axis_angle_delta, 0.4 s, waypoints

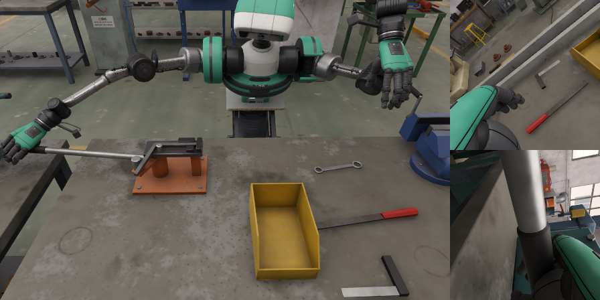R 510 -880 50, 16 -69 -70, 96 -5 27, 21, tips 15 29 124, 21 65 125, 4 65 125, -12 65 122, -27 68 109. L 567 264 327, 1 0 -100, -100 0 -1, 96, tips 15 12 123, 21 -106 124, 4 -106 125, -13 -107 122, -28 -104 102. Camera 1270 -167 707, -77 1 -64, 1 100 0

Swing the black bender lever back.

right position: 1.3 1.0 0.0; rotation: -0.18 0.98 -0.09 5.2; gripper: 0.6; thumb: 0.0 0.8 -0.1; index: 0.0 -0.1 0.0; middle: 0.0 0.0 0.0; ring: 0.0 0.0 0.0; little: 0.0 -0.1 0.0
left position: 0.0 0.0 0.0
